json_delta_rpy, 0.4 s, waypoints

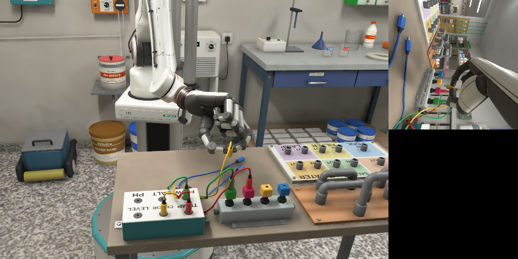R 609 328 135, 85 25 -47, -12 95 29, 0, tips 25 52 154, 31 78 156, 9 64 89, -14 61 80, -31 59 72. Base. Camera 1348 288 547, -90 -7 -43, -9 100 3

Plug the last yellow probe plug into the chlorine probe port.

{"arm": {"position": {"x": 49.8, "y": 75.1, "z": 20.6}, "rotation": {"roll": -6.9, "pitch": -10.9, "yaw": -10.3}, "thumb": {"thumb_x": 4.0, "thumb_y": 18.0, "thumb_z": -10.0}, "index": {"index_x": -1.7, "index_y": -15.2, "index_z": -9.3}, "middle": {"middle_x": 0.0, "middle_y": -0.7, "middle_z": -0.3}, "ring": {"ring_x": -0.2, "ring_y": 0.3, "ring_z": -0.3}, "little": {"little_x": 0.6, "little_y": 0.0, "little_z": 0.0}}}
